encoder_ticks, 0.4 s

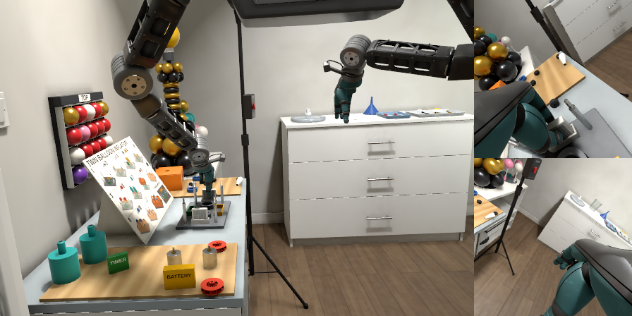R joints 5 43 -47 134 0 -83 61, 371 -139 324, 0 0 -100, 100 -1 0, 96, tips 15 -12 123, 21 106 124, 4 106 125, -13 107 122. L joints 19 42 -64 70 -7 -26 78, 479 321 56, 5 2 -100, -100 -1 -5, 0, tips 16 -38 124, 16 -58 125, 7 -45 63, -11 -43 56. Torso joints 576. Base. Camera -834 117 476, 97 7 -22, 6 -100 -6
2104,2534,1508,3570,2046,1109,2738,96,15,-12,123,21,106,124,4,106,125,-13,107,122,2262,2530,1315,2849,1963,1758,2932,0,16,-38,124,16,-58,125,7,-45,63,-11,-43,56,576,0,0,2048

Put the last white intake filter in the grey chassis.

2103,2537,1509,3573,2046,1108,2739,96,15,-12,123,21,106,124,4,106,125,-13,107,122,2249,2509,1325,2819,1936,1771,2943,0,21,-70,108,23,-25,106,7,-45,63,-10,-42,56,576,0,0,2048
